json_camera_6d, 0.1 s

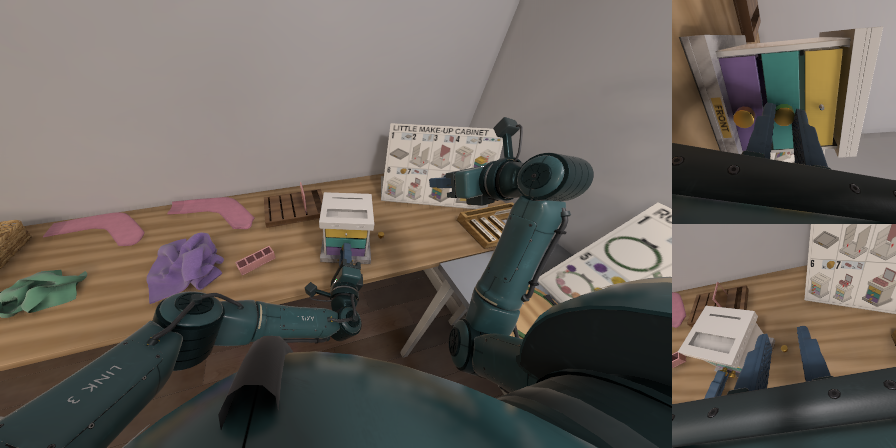R 240 -97 506, -28 -16 95, 94 -23 24, 29. L 27 77 649, 4 -70 71, 30 -67 -68, 20. Base. Head -15 44. Camera 588, 0 -72 -69
{"right": {"position": [0.240, -0.097, 0.506], "rotation": [-0.178, -0.960, -0.216, 0.942, -0.229, 0.243], "gripper": 0.029}, "left": {"position": [0.027, 0.077, 0.649], "rotation": [-0.954, -0.240, -0.178, 0.296, -0.672, -0.679], "gripper": 0.020}, "base": [0.000, 0.000, 0.000], "head": [-0.261, 0.768]}

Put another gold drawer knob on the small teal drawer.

{"right": {"position": [0.239, -0.097, 0.506], "rotation": [-0.178, -0.960, -0.216, 0.942, -0.230, 0.243], "gripper": 0.029}, "left": {"position": [0.026, 0.079, 0.648], "rotation": [-0.710, -0.525, -0.470, 0.704, -0.494, -0.511], "gripper": 0.000}, "base": [0.000, 0.000, 0.000], "head": [-0.259, 0.768]}
